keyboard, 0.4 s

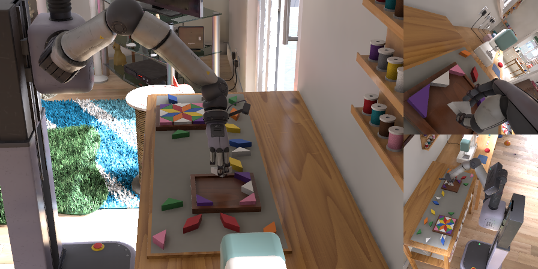R 47 770 1377, 0 100 0, 4 0 -100, 19, tips 12 23 104, 21 54 105, 5 55 105, -8 35 51. Base. Camera 839, 0 44 90, 100 1 0

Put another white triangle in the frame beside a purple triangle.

> d1 f6 w9 x15
